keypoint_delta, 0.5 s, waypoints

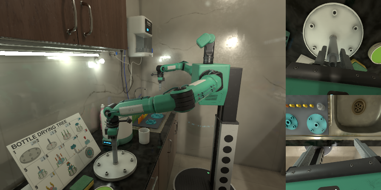R 184 318 1638, 0 100 0, 16 0 99, 110. L -169 479 777, 0 100 0, 6 0 -100, 37. Base. Camera 609, 0 23 97, 100 2 0

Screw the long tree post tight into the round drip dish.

R500500500500500500500500500 L501501498544499528456499477 B500500500
